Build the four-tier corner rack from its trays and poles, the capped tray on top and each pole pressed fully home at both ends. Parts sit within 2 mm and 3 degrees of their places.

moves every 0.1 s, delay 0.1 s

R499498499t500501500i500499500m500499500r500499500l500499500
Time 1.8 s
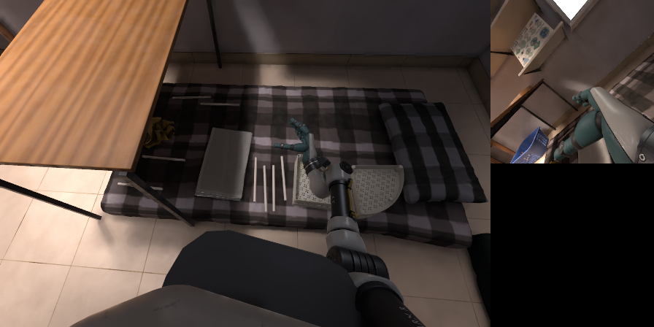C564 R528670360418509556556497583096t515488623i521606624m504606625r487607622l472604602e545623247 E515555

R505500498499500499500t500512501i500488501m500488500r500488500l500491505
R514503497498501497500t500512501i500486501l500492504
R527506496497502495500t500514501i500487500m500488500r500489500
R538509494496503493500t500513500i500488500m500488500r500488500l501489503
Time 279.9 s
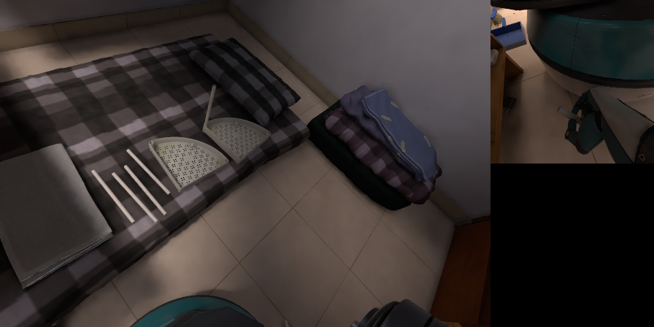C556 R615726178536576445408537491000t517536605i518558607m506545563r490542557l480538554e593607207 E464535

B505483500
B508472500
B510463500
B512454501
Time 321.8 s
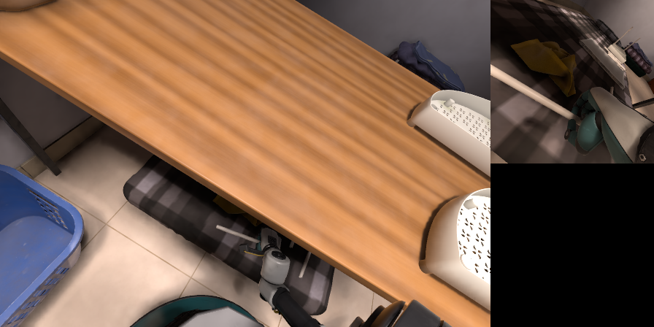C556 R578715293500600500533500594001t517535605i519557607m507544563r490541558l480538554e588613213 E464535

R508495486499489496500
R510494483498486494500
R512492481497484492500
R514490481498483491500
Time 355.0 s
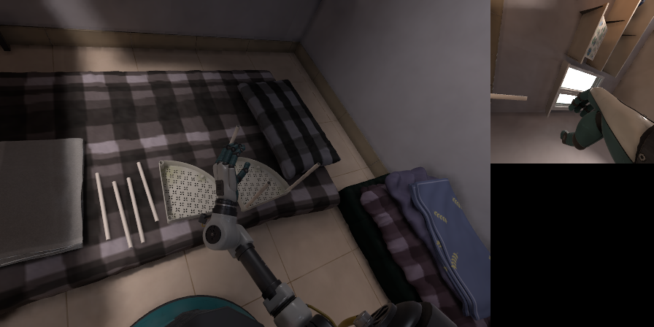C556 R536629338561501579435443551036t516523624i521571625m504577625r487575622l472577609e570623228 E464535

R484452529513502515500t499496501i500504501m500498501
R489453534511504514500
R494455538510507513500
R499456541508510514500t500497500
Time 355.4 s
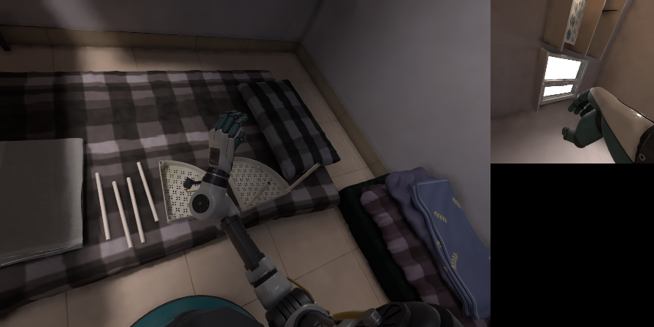C556 R530610351565500576451423541038t515521624i521573626m504575626r487575622l472577609e559624243 E464535

R501458542506511514500
R503459540503512515500
R504458537502512516500
R502456533501511517500
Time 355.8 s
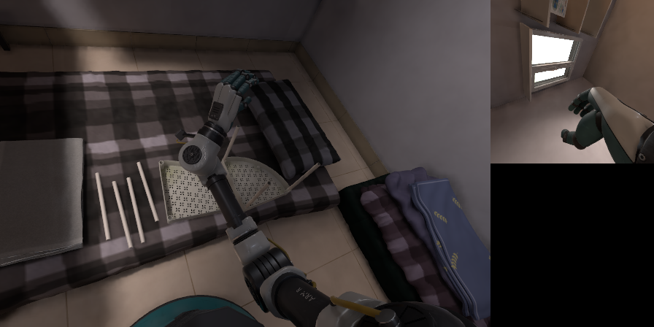C556 R532594368576509565476412541040t515519624i521574626m504575626r487575622l472577609e545620263 E464535

R500455530501510517500
R498454526501508517500
R497451523501507518500
R495449518501505519500
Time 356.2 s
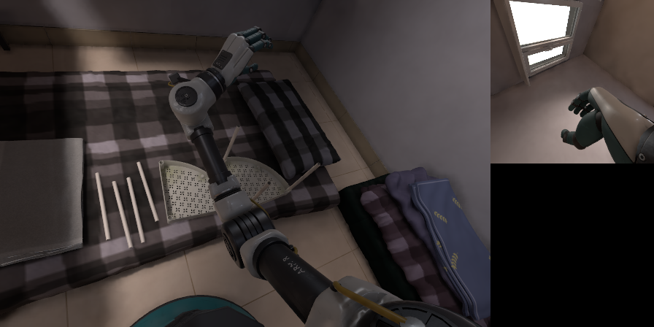C556 R533577380579527555503409541040t515519624i521574626m504575626r487575622l472577609e532608280 E464535

R493446515501504520500
R492445511501502520500
R490443509501501520500
R488442505501500519500
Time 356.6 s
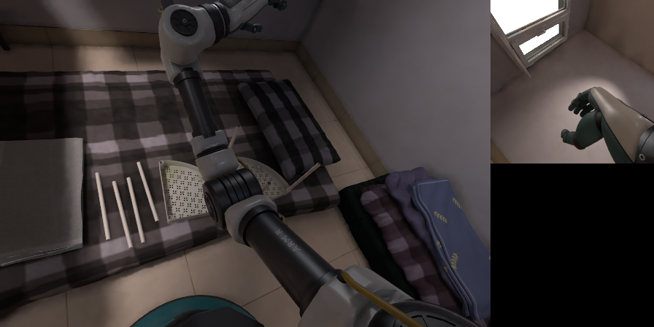C556 R530556386571548551531413538040t515519624i521574626m504575626r487575622l472577609e519592292 E464535

R488440502502498519500
R487440498502497518500
R488440495502496517500
R488443492502496516500
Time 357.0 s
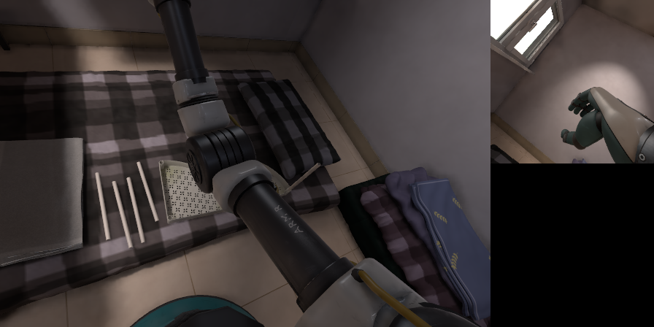C556 R524533388555564554552423538040t515519624i521574626m504575626r487575622l472577609e510572300 E464535

R489449491502495514500
R491460492502496510500
R494470493502497507500
R497483495
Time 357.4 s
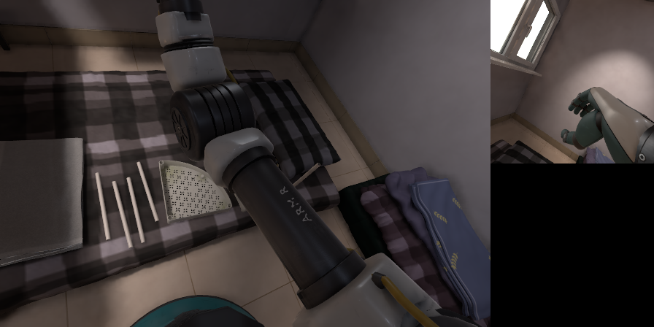C556 R519515385539571559563433539040t515519624i521574626m504575626r487575622l472577609e505558301 E464535

R499493497501499502500
hold
hold
hold
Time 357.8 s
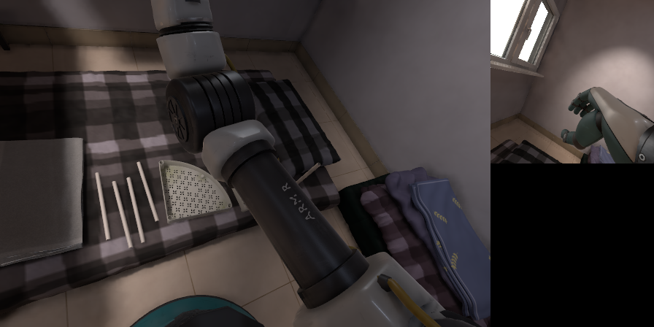C556 R519513385536571560564434539040t515519624i521574626m504575626r487575622l472577609e505557301 E464535

hold
R500497498
R500497497
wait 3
B500500502
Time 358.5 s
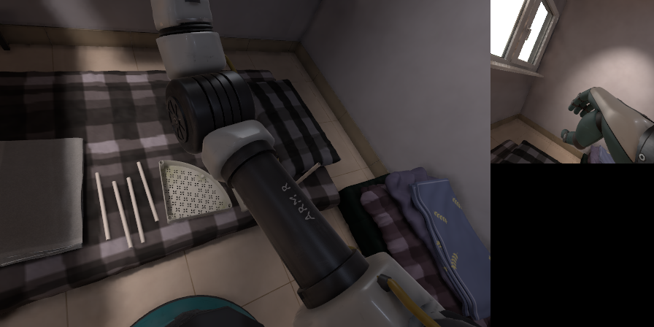C556 R519513384536571560564434539040t515519624i521574626m504575626r487575622l472577609e505557301 E464535

B500500507
B500500516
B500500525
B500501533
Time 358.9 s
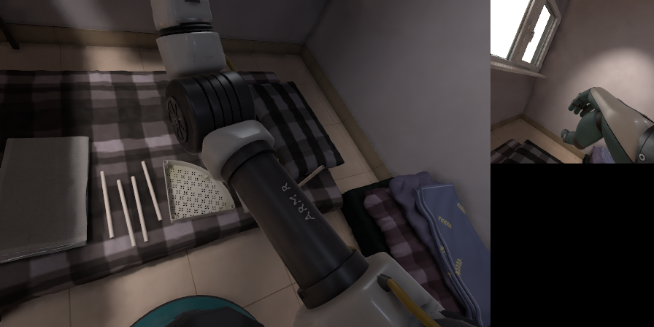C556 R519513384536571560564434539040t515519624i521574626m504575626r487575622l472577609e505557301 E464535

B500501541
B501501549
B501501556
B501501562
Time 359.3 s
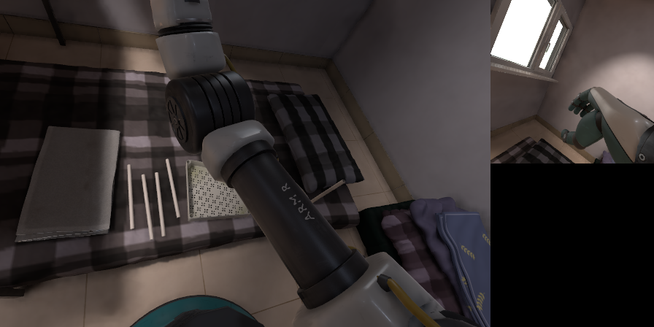C556 R519513384536571560564434539040t515519624i521574626m504575626r487575622l472577609e505557301 E464535

B500501567
B500501572
B500501577
B501501581
